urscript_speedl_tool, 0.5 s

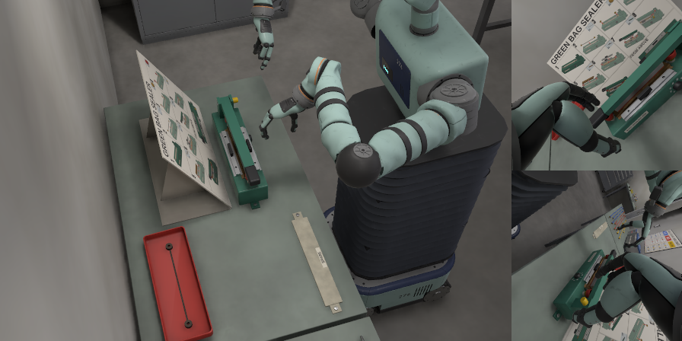R -17 1043 1304, -33 94 -10, 28 0 -96, 40, tips 13 3 104, 13 75 106, 5 36 63. L 34 1048 1015, -5 100 -1, 97 5 25, 60, tips 13 -3 105, 18 -76 105, 3 -76 105. Base. Camera 1245, -2 76 64, 100 3 0

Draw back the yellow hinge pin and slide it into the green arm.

speedl(in_tool([0.001, -0.001, -0.001, 0.00, 0.00, 0.00]), a=5) # right
rq_move(128) # right
set_thumb([0.000, 0.000, 0.000]) # right
set_index([0.000, 0.000, 0.000]) # right
set_middle([0.000, 0.000, 0.000]) # right
speedl(in_tool([0.002, 0.002, -0.001, 0.00, 0.00, 0.00]), a=5) # left
rq_move(66) # left
set_thumb([0.000, 0.000, 0.000]) # left
set_index([0.000, 0.000, 0.000]) # left
set_middle([0.000, 0.000, 0.000]) # left
set_base([0.000, 0.000, 0.000])
